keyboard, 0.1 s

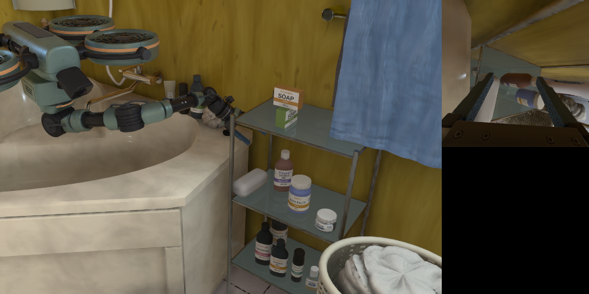R 135 696 1386, 75 66 1, 61 -68 -41, 80. Camera 884, 0 47 88, 100 -1 0

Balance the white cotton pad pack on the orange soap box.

> d4 f8 s5 i2 e2 j3
